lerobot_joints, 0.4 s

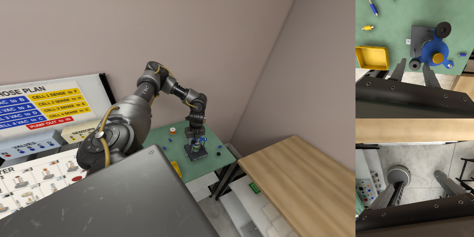R joints -21 130 23 112 -72 33 133, 421 -472 1320, 0 0 -100, 0 -100 0, 110. L joints 97 56 -125 109 -61 -5 -149, 444 410 1028, 0 0 -100, 94 -34 0, 43. Torso joints 929. Head 56 41. Camera 97 70 1633, 42 63 -65, 83 -56 0
{"right_j1.pos": -21.0, "right_j2.pos": 129.8, "right_j3.pos": 23.1, "right_j4.pos": 111.9, "right_j5.pos": -71.5, "right_j6.pos": 32.5, "right_j7.pos": 132.8, "right_grip.pos": 100, "left_j1.pos": 97.4, "left_j2.pos": 55.8, "left_j3.pos": -124.8, "left_j4.pos": 109.1, "left_j5.pos": -61.4, "left_j6.pos": -5.0, "left_j7.pos": -149.4, "left_grip.pos": 39, "t1.pos": 928.6, "pan.pos": 56.1, "tilt.pos": 40.8}

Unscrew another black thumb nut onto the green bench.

{"right_j1.pos": -21.0, "right_j2.pos": 129.8, "right_j3.pos": 23.1, "right_j4.pos": 111.8, "right_j5.pos": -71.5, "right_j6.pos": 32.5, "right_j7.pos": 132.7, "right_grip.pos": 100, "left_j1.pos": 97.5, "left_j2.pos": 55.5, "left_j3.pos": -124.7, "left_j4.pos": 108.9, "left_j5.pos": -61.7, "left_j6.pos": -4.8, "left_j7.pos": -149.2, "left_grip.pos": 0, "t1.pos": 928.6, "pan.pos": 56.1, "tilt.pos": 40.8}
